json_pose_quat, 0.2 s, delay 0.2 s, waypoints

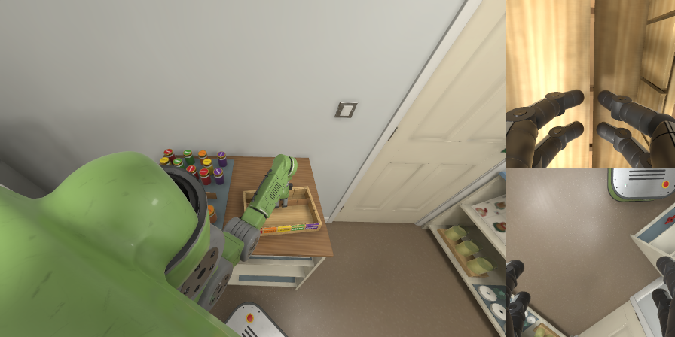R 379 -370 1065, 0 0 -100, 0 100 0, 126, tips 18 -74 147, 18 74 147, -18 74 147, -18 -74 147. L 527 284 915, 1 0 -100, 69 72 0, 13, tips 18 14 146, 18 -15 146, -18 -14 146, -18 14 146. Base. Head 42 47. Camera 92 53 1666, 51 46 -73, 67 -74 0
{"right": {"position": [0.379, -0.370, 1.065], "rotation": [0.001, 0.000, -1.000, 0.000], "gripper": 0.126, "thumb": [0.018, -0.074, 0.147], "index": [0.018, 0.074, 0.147], "middle": [-0.018, 0.074, 0.147], "ring": [-0.018, -0.074, 0.147]}, "left": {"position": [0.527, 0.284, 0.915], "rotation": [0.005, 0.373, 0.928, 0.000], "gripper": 0.013, "thumb": [0.018, 0.014, 0.146], "index": [0.018, -0.015, 0.146], "middle": [-0.018, -0.014, 0.146], "ring": [-0.018, 0.014, 0.146]}, "base": [0.000, 0.000, 0.000], "head": [0.733, 0.822]}

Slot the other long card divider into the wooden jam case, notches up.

{"left": {"position": [0.527, 0.285, 0.945], "rotation": [0.010, 0.373, 0.928, -0.002], "thumb": [0.018, 0.015, 0.146], "index": [0.018, -0.014, 0.146], "middle": [-0.018, -0.015, 0.146], "ring": [-0.018, 0.015, 0.146]}, "base": [0.000, -0.001, -0.001], "head": [0.730, 0.821]}
